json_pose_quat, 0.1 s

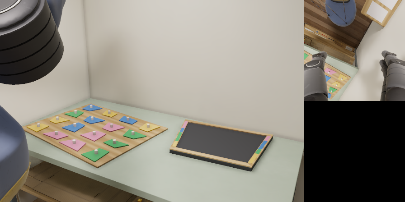R 474 271 290, 0 0 -100, 0 100 0, 152, tips 0 -92 177, 15 90 178, -15 90 178. Base. Camera -394 -510 600, 94 10 -33, 11 -99 0
{"arm": {"position": [0.474, 0.271, 0.290], "rotation": [0.001, 0.000, -1.000, 0.000], "gripper": 0.152, "thumb": [0.000, -0.092, 0.177], "index": [0.015, 0.090, 0.178], "middle": [-0.015, 0.090, 0.178]}, "base": [0.000, 0.000, 0.000]}

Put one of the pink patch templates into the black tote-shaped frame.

{"arm": {"position": [0.493, 0.251, 0.282]}}
